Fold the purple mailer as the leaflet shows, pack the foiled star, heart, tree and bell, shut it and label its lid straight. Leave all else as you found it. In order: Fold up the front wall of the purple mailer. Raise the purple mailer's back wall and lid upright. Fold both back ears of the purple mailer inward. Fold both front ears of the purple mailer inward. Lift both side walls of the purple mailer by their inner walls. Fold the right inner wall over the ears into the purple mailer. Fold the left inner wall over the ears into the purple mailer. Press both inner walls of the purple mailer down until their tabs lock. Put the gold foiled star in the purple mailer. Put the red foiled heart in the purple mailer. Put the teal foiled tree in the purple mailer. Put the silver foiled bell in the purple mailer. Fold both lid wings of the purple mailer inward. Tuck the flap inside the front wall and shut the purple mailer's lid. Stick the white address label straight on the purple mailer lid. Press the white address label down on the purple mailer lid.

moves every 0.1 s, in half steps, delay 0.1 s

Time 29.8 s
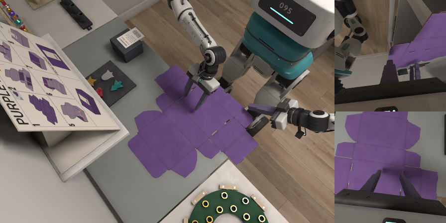C565 R527733368475595480436499577069e512663449 L591732364436558550436495423000e701661320

R504510498 L492524528515486516500
R501510498 L491524526515486516500
R501510498 L492524525514486514500
R500508500 L492524522510490513500
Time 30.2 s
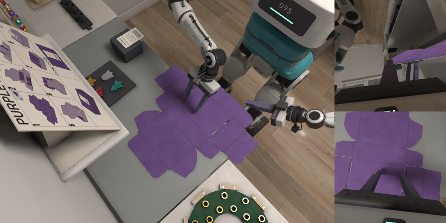C565 R528736367476595480436500577069e512664449 L590737370424544548446499416000e702666322

R500506500 L489522517508492512500
R500506500 L487520512508492512500
R502506501 L490520512507492514500
R502506501 L490520512505492512500
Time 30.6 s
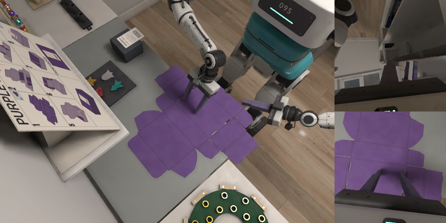C565 R528737367476595480436500577069e512665448 L587742374417533545452499412000e705678327

R500506500 L488518514507492511500
R500506500 L487518512508492512500
R500508500 L485520511507492514500
R500514500 L465516501505494512500e488560545
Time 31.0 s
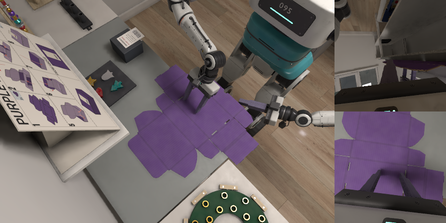C565 R528738367476595480436500577069e513666448 L585746376412523542457500410000e708690337

R500518500 L444508492505494510500e473562535
R500514500 L458484493e484530515
L487456500501500498500e504490493
R499512502501500498500 L497444497500504494500e509468474
